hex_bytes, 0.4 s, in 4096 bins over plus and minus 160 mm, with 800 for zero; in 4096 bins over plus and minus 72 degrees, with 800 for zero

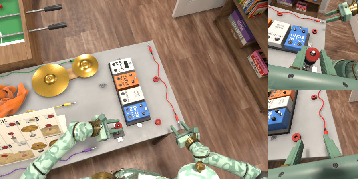R 325 1131 251, -32 57 75, 92 0 40, 50. L 11 1032 225, 79 57 25, 31 -1 -95, 33. Base. Camera 1204, 8 93 37, 100 -8 0

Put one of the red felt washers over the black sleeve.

8008008008008008008C07957FF852800800800FF2800800800
